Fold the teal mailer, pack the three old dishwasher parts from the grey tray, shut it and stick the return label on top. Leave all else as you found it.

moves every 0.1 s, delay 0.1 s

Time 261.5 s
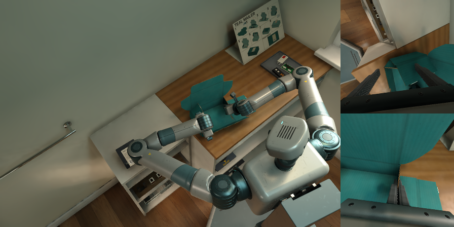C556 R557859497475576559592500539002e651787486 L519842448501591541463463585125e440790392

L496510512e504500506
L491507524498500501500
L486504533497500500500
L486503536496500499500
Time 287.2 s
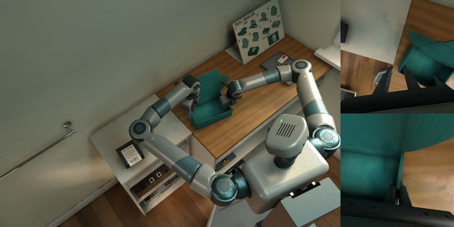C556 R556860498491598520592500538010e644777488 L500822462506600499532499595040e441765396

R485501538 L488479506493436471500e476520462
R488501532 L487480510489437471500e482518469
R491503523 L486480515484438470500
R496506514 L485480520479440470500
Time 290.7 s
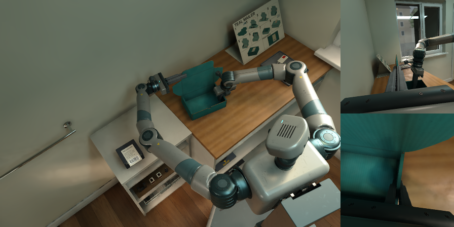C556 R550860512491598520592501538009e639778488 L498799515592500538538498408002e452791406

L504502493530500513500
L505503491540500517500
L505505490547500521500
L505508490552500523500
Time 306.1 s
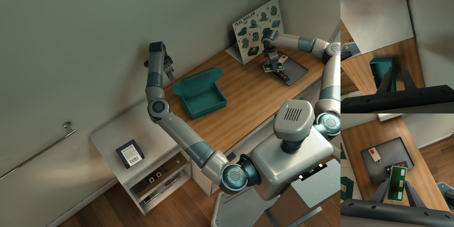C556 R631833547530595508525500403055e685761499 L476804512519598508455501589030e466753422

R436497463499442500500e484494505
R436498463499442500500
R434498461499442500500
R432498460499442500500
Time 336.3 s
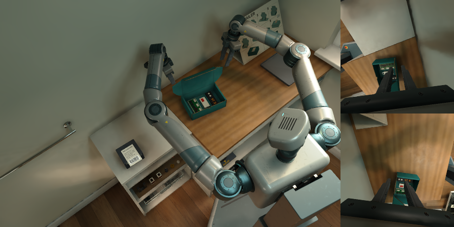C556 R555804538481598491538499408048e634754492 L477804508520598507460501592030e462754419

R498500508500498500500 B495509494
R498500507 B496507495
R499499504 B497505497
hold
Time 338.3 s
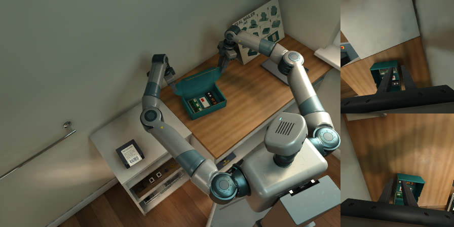C556 R551820537481598491539499408030e630762489 L479820506520598508461501592030e457762416

hold
hold
hold
R500499497
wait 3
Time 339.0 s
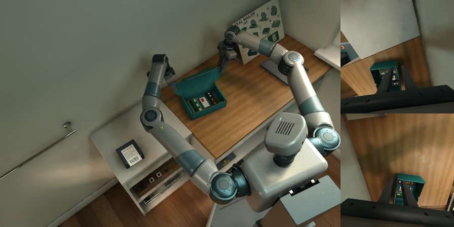C556 R551820537481598491539499408030e630762489 L479820506520598508461501592030e457762416

R501498499500500500470 L501499499500500500470
hold
hold
hold
hold
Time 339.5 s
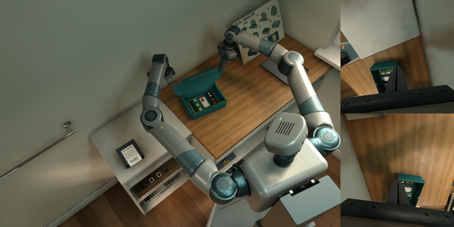C556 R551820537481598491539499408002e630762489 L479820506520598508461501592002e457762416

hold
R501499498500502500500 L501499498500498500500
R502499495500510500500 L503499495500490500500
R504499491500520500500 L505499491500480501500
R505499485501533500500 L509499488500467501500
R504499481501543500500 L513499485500457501500
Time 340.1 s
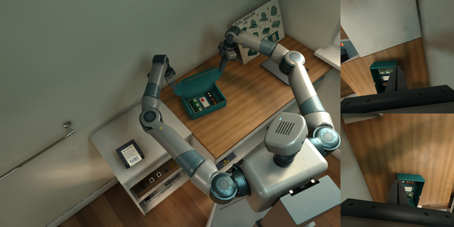C556 R551820535481598494527499404002e635762489 L479820505518598510449500586002e454762412

R501499478500550500500 L517499485500450500500
R498499476500553500500 L520499485499446500500
R494499475499555500500 L522499488499445500500
R491498476499555500500 L524499491499445500500
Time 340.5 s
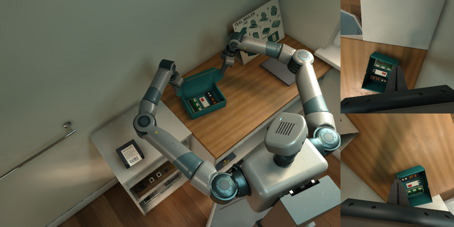C556 R551820529480598506472500404002e643759489 L484820500510598519411500546002e449760407

R487498479500555500500 L524499495499445500500
R485499481500554500500e474486498 L524499498499446500500e519487518
R485500483502548501500 L522500499502452500500
R488501484505540503500 L519502498505460501500
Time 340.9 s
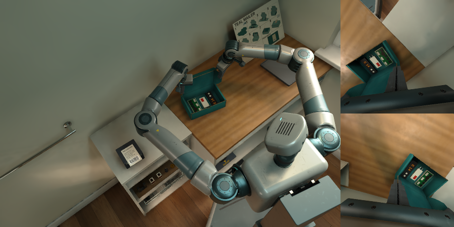C556 R547820523487598516422500438002e637755488 L492820499497598521401500486002e453756411

R495506484511527506500 L515506493512473504500
R502510481518515510500 L512511486519485507500
R507516479525506512500 L510516481525494511500
R510521478529502513500 L510520478529498513500
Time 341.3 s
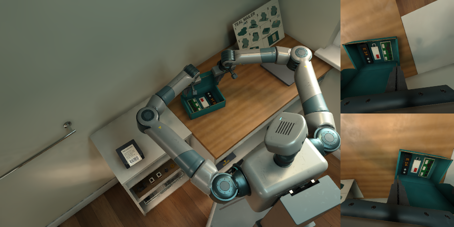C556 R546822518487593534407500463002e641754488 L497822497485593533409500458002e451755408

R510525479531500514500 L510524478531499514500
R509528480532500515500 L509527480532499515500
R508529483531500515500 L508528483531499514500e499543503
R506528485529501514500 L507526487530499513500
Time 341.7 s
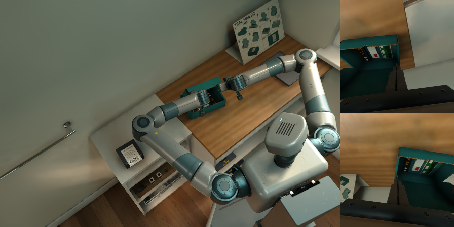C556 R548830511474572565407499463002e646765489 L499830490472572563409502458002e447766405

R503523487522501511500e483527501 L507521490523500510500e513524515
R502516491515500508500e473494500 L505514494517500507500e519495520
R498513490509499505500e454457497 L509511496511500505500e534458535
R498512492507499503500e431429489 L507509498508500504500e553432546
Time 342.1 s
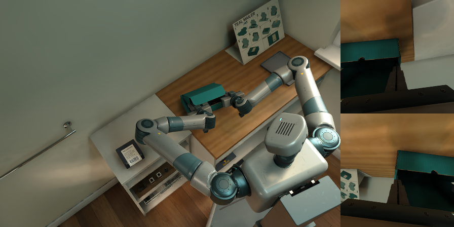C556 R549837508467549580407497463002e638768490 L501837487466550580409504458002e452768411

R502507497506499502500e427425483 L501505499506500504500e560427544
R503504501e447444484 L498500501e546444529
L497498501500501503500
hold
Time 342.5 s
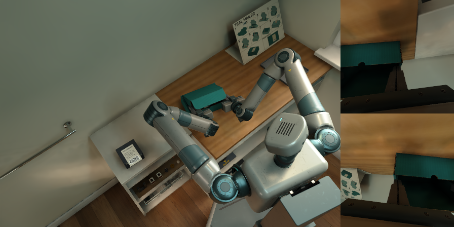C556 R549839507465542584407496463002e620749486 L502839486464543583409504459002e466750421

hold
hold
L500498501500500501522
hold
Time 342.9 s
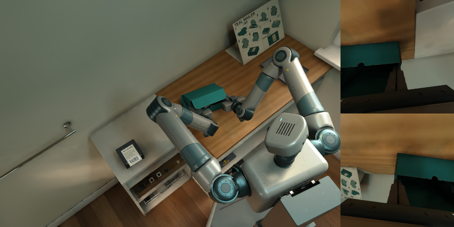C556 R550839507465542584407497463002e619748485 L501839487464543583409503459002e467749422

L500498500
hold
L501499498
L505494488e493508496
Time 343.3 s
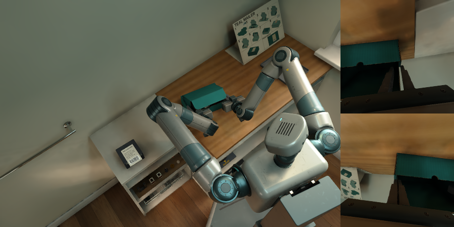C556 R550839507465542584407497463002e619748485 L501839487464543583409503459024e467749422

L511487476e489506494
L515481461496500499500
L518476452491501498500
L512470452480506500500e473465467
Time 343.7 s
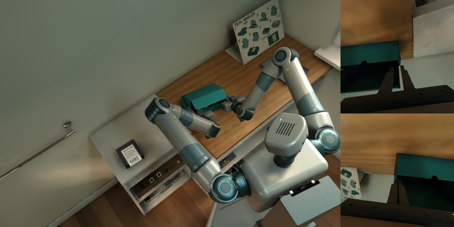C556 R550839507465542584407497463002e619748485 L504835479464545582409502459024e464748419

L505464455468514503500e461449444
L503459467463524508500e466431433
L507456481464532513500
L515458496469539517500
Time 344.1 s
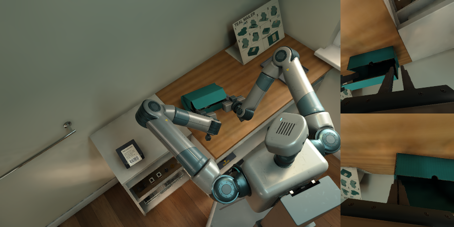C556 R550839507465542584407497463002e619748485 L506824466473568568404485476024e455729402

L520461509474543520500e519433468
L523468518478545520500e528445483
L524474524481545520500e533456495
L528483535484545520500e536471511
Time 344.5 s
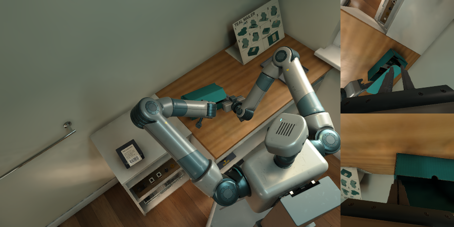C556 R550839507465542584407497463002e619748485 L511813468485582556411464528024e462709394

L534494547486546519500e539488528
L536504554489544517500e529512540
L534513555491539515500e521529545
L525519545494529511500
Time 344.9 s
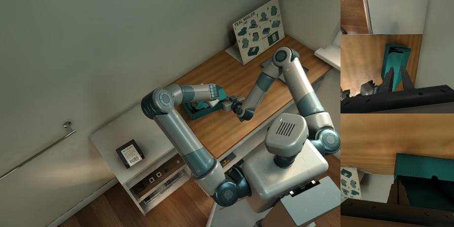C556 R550839507465542583407497462002e619748485 L522811483493587548445456571024e473709404

L514523532496518506500
L505520519
L501513508500503501500
hold
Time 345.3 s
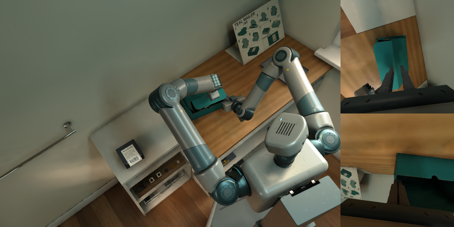C556 R550839507465542583407497462002e619748485 L527817493496589545464457583024e475716412

hold
hold
hold
hold
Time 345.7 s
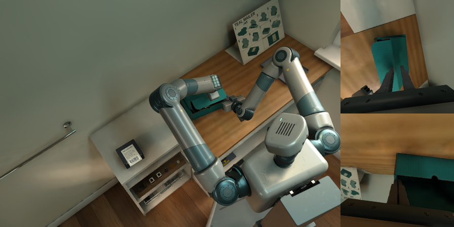C556 R550839507465542583407497462002e619748485 L527819494496589545465456583024e476717413

hold
L499500500
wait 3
R500500500500500500522 L500500500500500500524
hold
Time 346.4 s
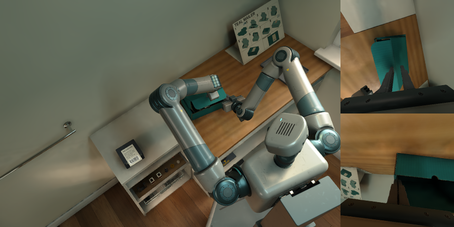C556 R550839507465542583407497462007e619748485 L527819494496589545464456583032e475717413

hold
hold
R501496497
R506491487e512507504
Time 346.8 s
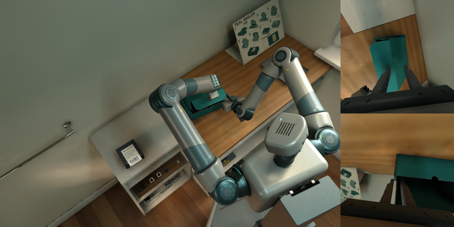C556 R550839507465542583407497462024e619748485 L526819494496589545464456583048e475717413

R511486474499500499500e521514507
R518480462497500498500e525511507
R525477460493500496500e527496503
R535479474485499491500e550471499
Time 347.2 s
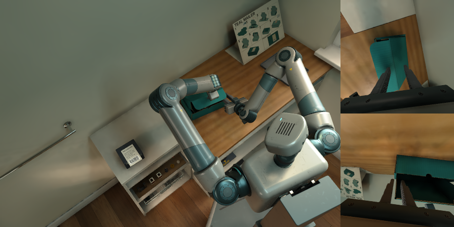C556 R554834497466546582407498462024e626750487 L527819494496589545464457583048e475717413

R542481495477498487500e581460494
R543481523472498485500e604464489
R535479545471499487500e597469484
R513479562473499490500
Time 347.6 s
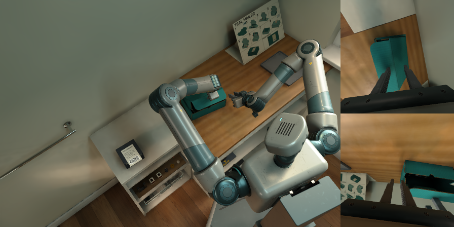C556 R568829501474571566408502462024e653739484 L527819494496589545464456583048e475717413

R490480570477499492500
R470484569479500493500
R458489563481500493500
R446497547481500493500
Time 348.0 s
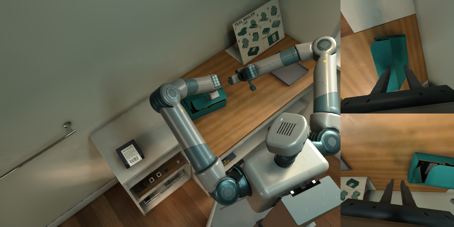C556 R564824521481586548408501461024e657734482 L527819494496589545465457583048e475717413

R436507531482500493500
R432514517483499493500
R434516509485499493500
R439517505486500493500
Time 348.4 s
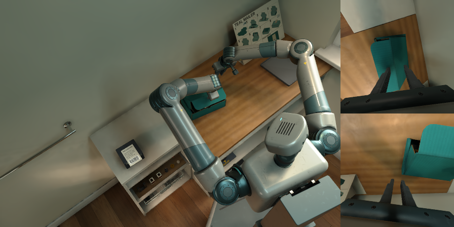C556 R542826534489596527408500461024e627741485 L527819494496589545464457583048e476717413

R444520501487500494500
R447526498489500495500
R453533492492500496500
R461541486
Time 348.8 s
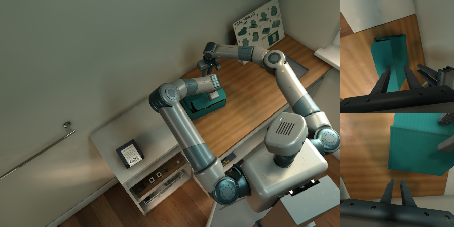C556 R524834535494599513408499461024e600755481 L527819494496589545464457583048e475717413

R470543482
R477541482
R484532485
R491519490500500500500
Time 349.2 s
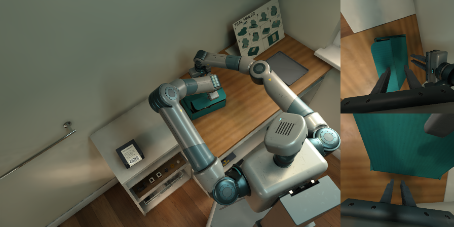C556 R515847531495599511408500461024e590764477 L526819494496589545464456583048e475717413

R496509494
hold
hold
hold
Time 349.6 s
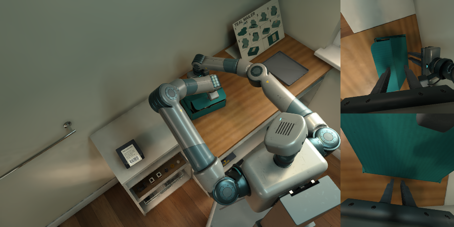C556 R514849530495599511408500461024e588766477 L526819494496589545464456583048e475717413

hold
hold
R502499499
L502499499
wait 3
R503499495500499500540
R505499490500499500540 L501500499
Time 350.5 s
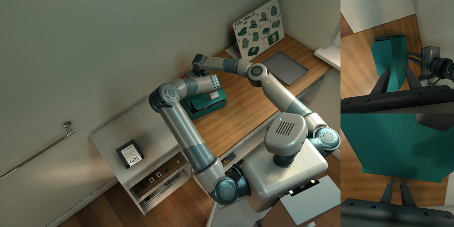C556 R514849529495599511408500461039e589766477 L527819494496589545465456583048e476717413

R506499487500499500540 L502504495501499500500
R506499487500499500526e508493503 L504509492
R504499490 L504513491502499501500
L503513494
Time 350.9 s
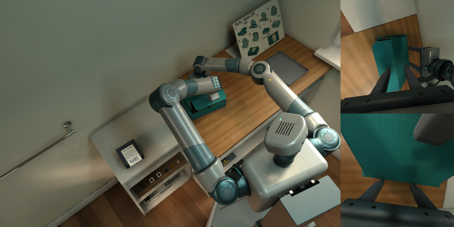C556 R516849526495599511408500460090e592763479 L527822493495589546464456582048e476718413

L501513497502500501500
R502499498500500500500 L500512501502500501500
L499512503503500501500
L497511505e496516508
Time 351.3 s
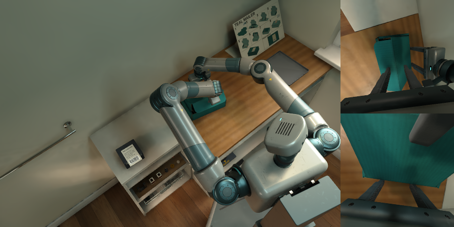C556 R516849526495599511408500460090e593762479 L528826492494588548464453581048e476720415

L497511507502500501500e493520508
L495512509e493523509
L494512511500500501500e494522508
L494511512500500500500e496518507
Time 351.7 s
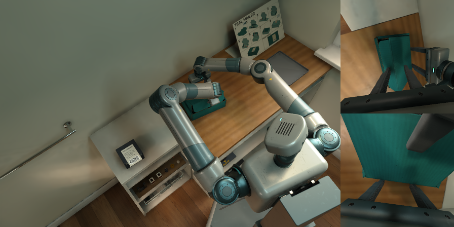C556 R516849526495599512408500460090e593762479 L527829494494587548464453581049e474725417

L496511509
R501500497 L498511505
L499511502502500501500
L500510500
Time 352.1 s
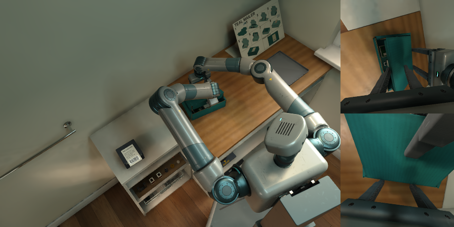C556 R516849526495599512408500460090e593762479 L526833496494588548464454581049e474729418

L501510497
L502510495499500500500
L503511494498500499500
L503511494496500498500
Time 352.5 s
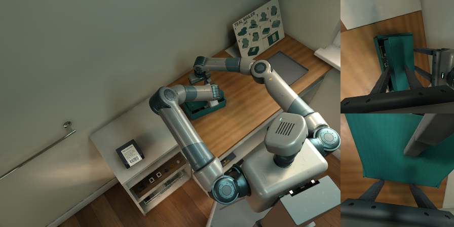C556 R516849526495599512408500460090e593762479 L526836495494588548464453581050e474731419

L502508495
hold
hold
hold
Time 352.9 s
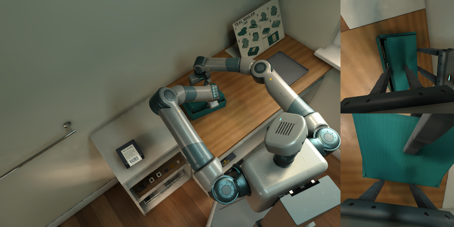C556 R516849526495599511408500460090e593762479 L527838494495589546464456582050e473732420

L503505492499500500520
L506510487
L506513487
L505514490
